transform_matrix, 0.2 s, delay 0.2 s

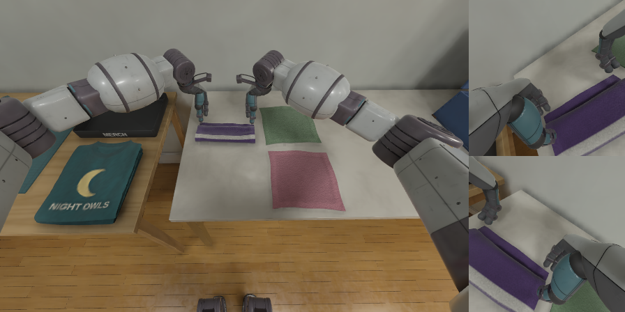R 807 -77 79, -33 4 -94, 94 7 -32, 45, tips 21 25 154, 30 91 155, 5 91 155. L 813 149 82, -31 -4 -95, -95 7 31, 44, tips 21 -26 153, 30 -90 155, 6 -90 155. Base. Head 0 54. Camera 193 0 624, 58 0 -81, 0 -100 0
right matrix: -0.052 0.944 -0.326 0.807 0.997 0.069 0.040 -0.077 0.061 -0.323 -0.945 0.079; gripper: 0.045; thumb: 0.021 0.025 0.154; index: 0.030 0.091 0.155; middle: 0.005 0.091 0.155
left matrix: -0.052 -0.948 -0.315 0.813 -0.997 0.067 -0.039 0.149 0.058 0.312 -0.948 0.082; gripper: 0.044; thumb: 0.021 -0.026 0.153; index: 0.030 -0.090 0.155; middle: 0.006 -0.090 0.155
base: 0.000 0.000 0.000
head: 0.001 0.950

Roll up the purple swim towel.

right matrix: -0.059 0.972 -0.228 0.793 0.997 0.069 0.039 -0.071 0.053 -0.225 -0.973 0.081; gripper: 0.049; thumb: 0.021 0.023 0.154; index: 0.030 0.093 0.155; middle: 0.005 0.093 0.155
left matrix: -0.059 -0.975 -0.215 0.799 -0.997 0.068 -0.035 0.144 0.049 0.212 -0.976 0.083; gripper: 0.048; thumb: 0.021 -0.023 0.153; index: 0.030 -0.093 0.155; middle: 0.006 -0.092 0.155
head: 0.001 0.952
